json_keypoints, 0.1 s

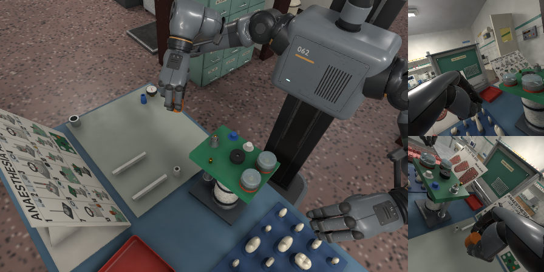R 460 -257 221, 1 0 -100, 92 39 0, 23, tips 17 24 124, 25 64 125, 6 64 124, -14 43 56. L 529 177 235, 23 -52 -82, -84 32 -44, 0, tips 15 -38 123, 24 -49 124, 6 -50 124, -13 -51 121. Base. Camera 849 101 723, -53 -35 -77, -62 78 7
{"right": {"points": [459.7, -256.6, 341.1, 440.4, -265.4, 221.1, 480.3, -248.3, 221.2], "thumb": [16.7, 24.3, 123.6], "index": [25.0, 64.1, 125.5], "middle": [5.6, 64.3, 124.2], "ring": [-13.6, 43.0, 56.4]}, "left": {"points": [501.6, 240.1, 333.7, 520.6, 180.3, 231.0, 537.5, 174.0, 239.7], "thumb": [15.4, -38.3, 122.6], "index": [23.6, -48.9, 124.3], "middle": [5.6, -50.1, 124.0], "ring": [-13.0, -51.5, 121.0]}, "base": [0.0, 0.0, 0.000]}

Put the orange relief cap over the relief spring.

{"right": {"points": [473.1, -210.0, 366.0, 460.3, -215.2, 245.9, 486.5, -203.2, 246.1], "thumb": [18.7, 41.2, 119.6], "index": [24.0, 53.1, 122.3], "middle": [5.6, 59.0, 122.2], "ring": [-13.5, 43.1, 56.4]}, "left": {"points": [501.9, 240.6, 333.6, 520.8, 180.6, 230.9, 537.7, 174.3, 239.6], "thumb": [15.8, -41.2, 122.4], "index": [23.6, -51.7, 124.3], "middle": [5.6, -49.9, 123.3], "ring": [-13.5, -52.1, 121.1]}}
